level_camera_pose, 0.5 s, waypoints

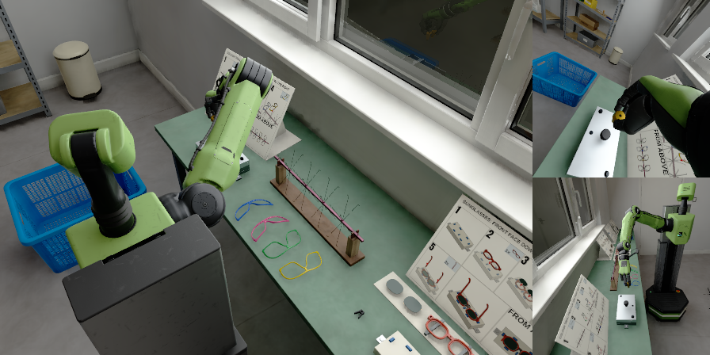R -213 918 1270, -13 99 4, -46 -9 88, 15, tips 15 32 124, 24 61 125, 6 62 125, -10 43 56. Base. Camera 1151, -2 69 72, 100 3 0
R447730568487599504454491588015t500500500i500500500m500500500r500500500 B500500500

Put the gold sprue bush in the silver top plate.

R439740568490599496463500593000t503522492i498488495m500490495
